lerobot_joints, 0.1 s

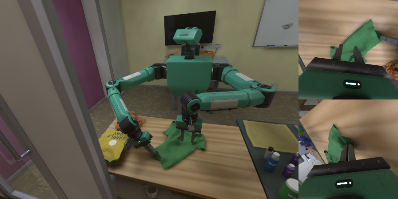R joints 85 41 -97 83 -60 57 -151, 670 -143 835, 0 61 -79, 0 -79 -61, 4. L joints 92 17 -84 79 -89 96 -122, 651 34 948, 0 -1 -100, -7 -100 1, 36. Torso joints 541. Base. Camera 1183 35 1458, -83 -28 -48, -28 96 -7
{"right_j1.pos": 84.9, "right_j2.pos": 41.2, "right_j3.pos": -96.8, "right_j4.pos": 82.6, "right_j5.pos": -59.7, "right_j6.pos": 56.9, "right_j7.pos": -151.1, "right_grip.pos": 4, "left_j1.pos": 91.9, "left_j2.pos": 17.4, "left_j3.pos": -84.3, "left_j4.pos": 79.5, "left_j5.pos": -89.1, "left_j6.pos": 96.1, "left_j7.pos": -121.8, "left_grip.pos": 33, "t1.pos": 541.3, "forward.pos": 0.0, "left.pos": 0.0, "turn_left.pos": 0.0}

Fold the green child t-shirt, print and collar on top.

{"right_j1.pos": 82.9, "right_j2.pos": 42.2, "right_j3.pos": -94.7, "right_j4.pos": 82.4, "right_j5.pos": -57.2, "right_j6.pos": 56.3, "right_j7.pos": -153.9, "right_grip.pos": 5, "left_j1.pos": 91.3, "left_j2.pos": 12.0, "left_j3.pos": -85.0, "left_j4.pos": 71.6, "left_j5.pos": -90.5, "left_j6.pos": 94.7, "left_j7.pos": -130.3, "left_grip.pos": 35, "t1.pos": 541.2, "forward.pos": 0.1, "left.pos": -0.1, "turn_left.pos": 0.0}
